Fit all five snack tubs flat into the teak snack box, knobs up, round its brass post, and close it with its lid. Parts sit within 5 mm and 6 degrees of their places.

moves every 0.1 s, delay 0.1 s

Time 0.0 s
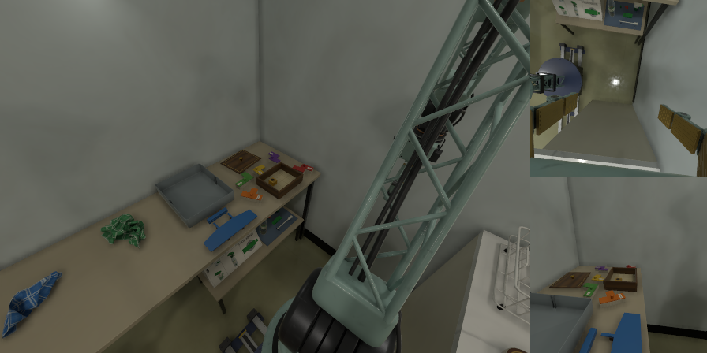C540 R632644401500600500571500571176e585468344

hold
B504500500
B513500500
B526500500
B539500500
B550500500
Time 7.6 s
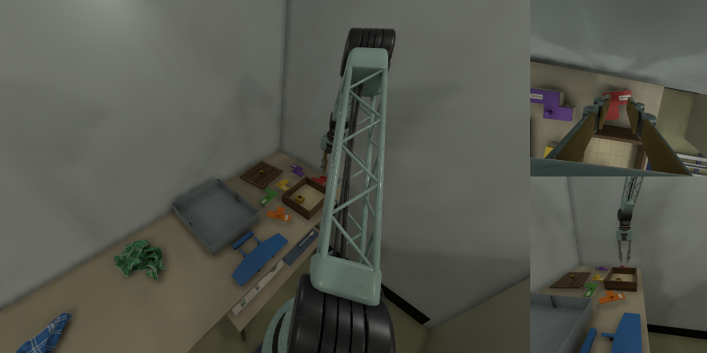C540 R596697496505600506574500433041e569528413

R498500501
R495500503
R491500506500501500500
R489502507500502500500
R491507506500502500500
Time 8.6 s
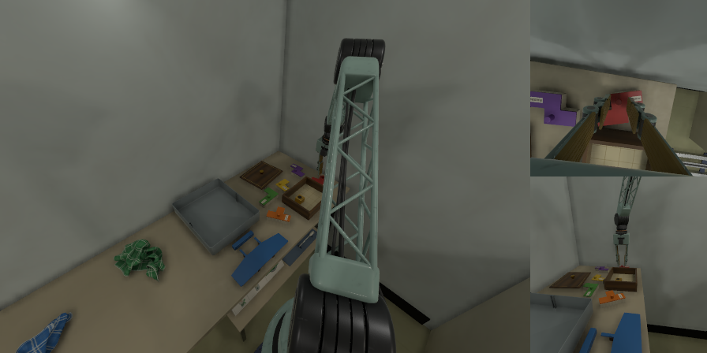C540 R591706499505600505572500431041e566535417

R500504500
R500502500
hold
hold
R500500500500500500460
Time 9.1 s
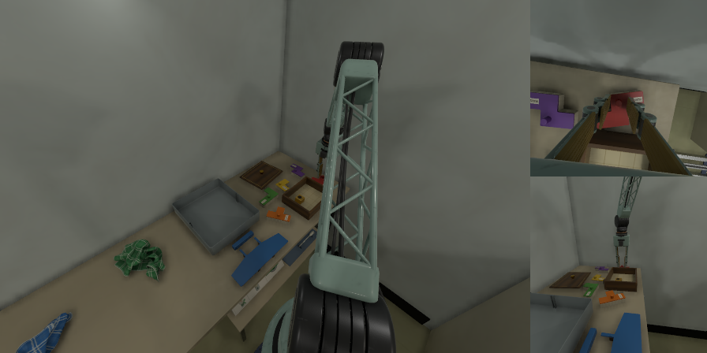C540 R591707500505600505572500431041e566536418

hold
hold
hold
hold
hold
R500499500
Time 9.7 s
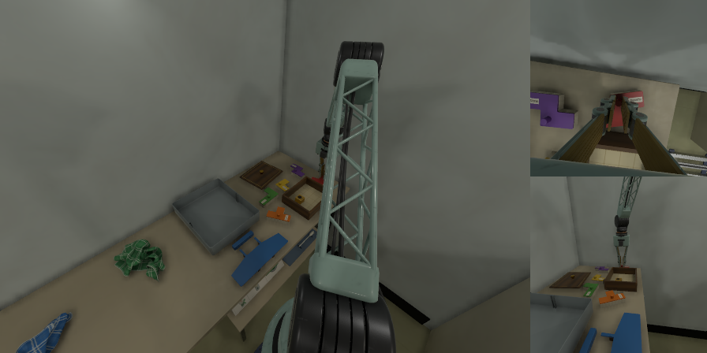C540 R591707500505600505572500431014e566536418

R500494500
R500487500
R500476500500501500500
R499466499499502500500
R496462495499508501500
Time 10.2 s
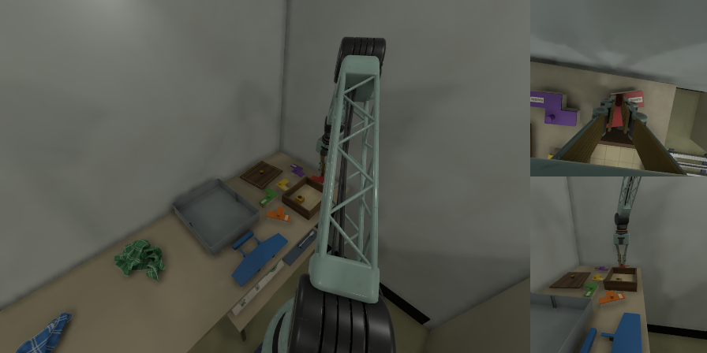C540 R591700499505600506572501430014e565529414

R492464492499515501500
R487475486499525500500
R483485481499532500500
R481494479499536500500
R481498478498536500500
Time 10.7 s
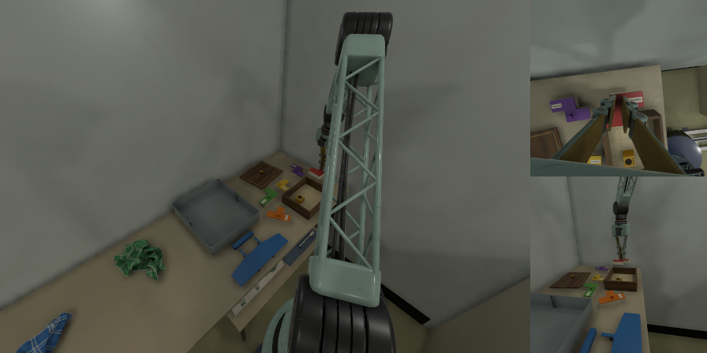C540 R585687493507600505538502408014e560517409

R480499479498536501500
R480500479498537501500
R481500478499538501500
R480501478499538501500
R479500477499539501500
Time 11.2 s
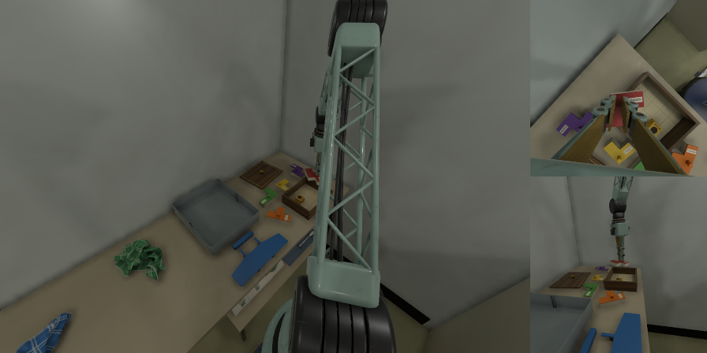C540 R574687480507600499465501406014e554512407

R479502478499539501500
R480507478498538501500
R483509480498534501500
R488508486499524501500
R493506492499514501500
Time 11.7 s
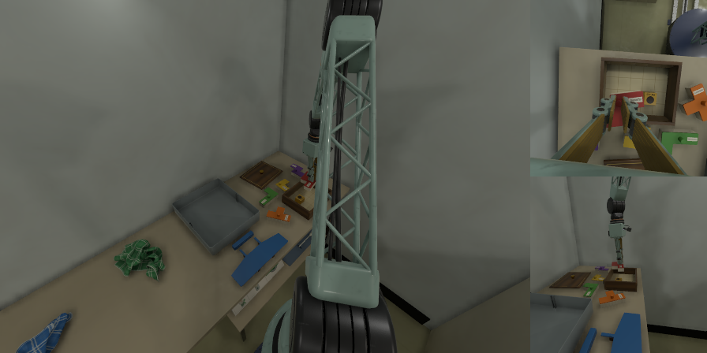C540 R565690470505600495418501442014e550510406

R497503497
hold
hold
hold
hold
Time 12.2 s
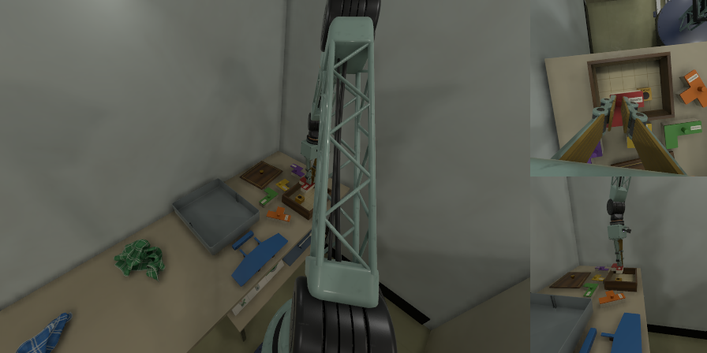C540 R564691469503600494414500448014e550511406

R500502500501500500500
R500504500
R500505500
R500505500
R500505500
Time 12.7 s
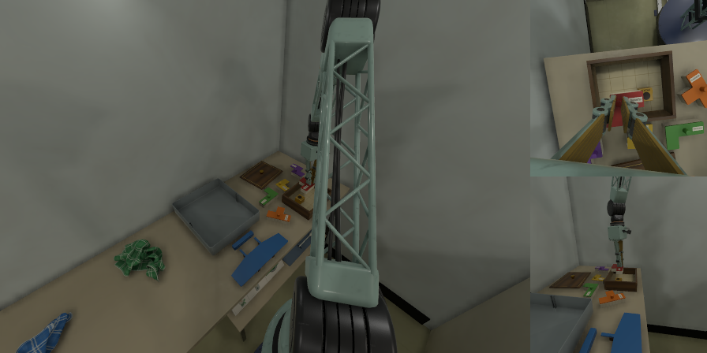C540 R564693469503600494414500448014e550512407

R500505500
R500505500
R500505500
R500505500
R500505500
